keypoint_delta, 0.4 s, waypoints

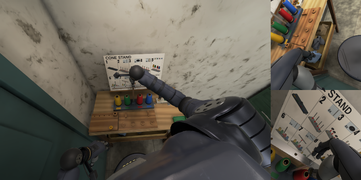R -18 536 475, 1 100 0, -9 0 100, 31, tips 15 23 124, 24 70 126, 6 69 125, -10 42 57, -22 41 52. L -199 683 56, -14 96 -24, -58 -28 -77, 96, tips 15 12 123, 21 -106 124, 4 -106 125, -13 -107 122, -28 -104 102. Base. Head -33 52. Camera 824, 0 79 61, 100 0 0

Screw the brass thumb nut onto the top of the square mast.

R472494449518500494489500507t500497500i500504500m500505500r500499508l501497505 L500499499502502501501501502 B500500500 E501500
